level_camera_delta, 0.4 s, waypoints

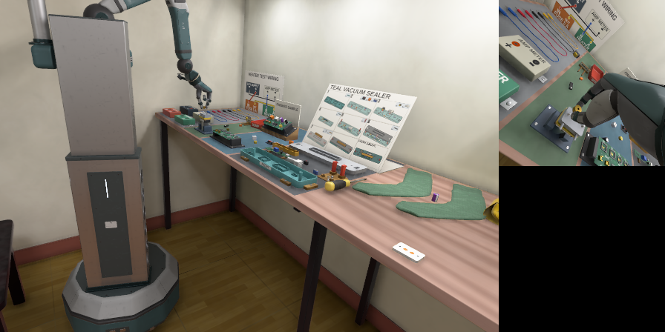R -226 293 1622, 1 100 0, 81 -1 58, 3, tips 15 33 124, 16 59 125, 6 44 64. Base. Camera 428, 2 36 93, 100 -6 0

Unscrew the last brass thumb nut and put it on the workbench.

R559491529513502482497t501507498i501493498m500501499 B500500500
